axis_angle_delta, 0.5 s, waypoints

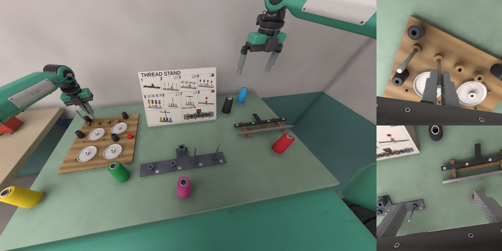R 585 -351 1102, 0 0 -100, 0 -100 0, 110. L 720 428 873, 1 0 -100, 26 -96 1, 7. Base. Camera 134 -13 1323, 66 -11 -74, -16 -99 0

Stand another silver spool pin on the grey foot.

right position: 0.0 0.0 0.0
left position: -0.4 -0.4 2.8; rotation: -0.10 -0.99 -0.07 0.1; gripper: 0.0
